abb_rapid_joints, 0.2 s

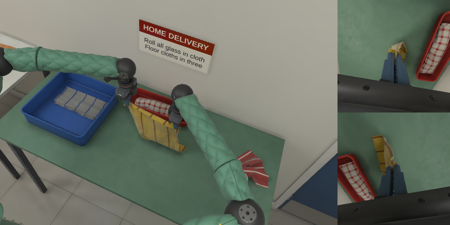R joints 101 45 -96 97 98 -90 -42, 822 -228 1131, 0 1 -100, -100 -7 0, 4. L joints 103 28 -96 95 101 -89 -20, 806 25 1155, 0 -1 -100, 100 7 0, 3. Torso joints 713. Camera 115 -472 2140, 58 24 -78, 47 -88 8
T_ROB_R: MoveAbsJ [100.9,45.0,-95.9,97.5,97.7,-90.1,-42.0], vmax, fine, tool0;
T_ROB_R: g_MoveTo 3.7;
T_ROB_L: MoveAbsJ [103.1,28.4,-96.0,94.6,101.1,-88.7,-20.4], vmax, fine, tool0;
T_ROB_L: g_MoveTo 2.8;
Set_torso [712.6];

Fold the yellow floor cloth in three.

T_ROB_R: MoveAbsJ [102.6,42.8,-95.3,93.1,98.8,-92.6,-43.0], vmax, fine, tool0;
T_ROB_R: g_MoveTo 3.8;
T_ROB_L: MoveAbsJ [104.9,27.2,-95.7,89.8,102.5,-90.9,-24.9], vmax, fine, tool0;
T_ROB_L: g_MoveTo 3.4;
